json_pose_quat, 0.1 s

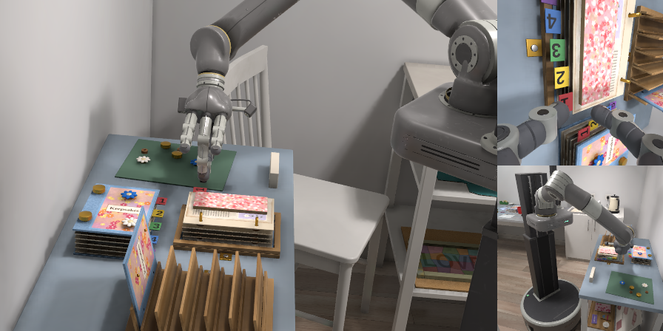R 511 272 99, -38 52 -76, -42 64 64, 23, tips 0 -24 176, 30 125 157, 0 22 178, -30 125 157. Base. Camera -428 1441 866, 51 -73 -45, -79 -60 7
{"arm": {"position": [0.511, 0.272, 0.099], "rotation": [0.112, 0.276, -0.898, -0.325], "gripper": 0.023, "thumb": [0.000, -0.024, 0.176], "index": [0.030, 0.125, 0.157], "middle": [0.000, 0.022, 0.178], "ring": [-0.030, 0.125, 0.157]}, "base": [0.000, 0.000, 0.000]}

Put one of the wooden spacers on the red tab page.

{"arm": {"rotation": [0.113, 0.276, -0.897, -0.326], "gripper": 0.066, "thumb": [0.000, -0.054, 0.182], "index": [0.030, 0.124, 0.157], "middle": [0.000, 0.054, 0.183]}}
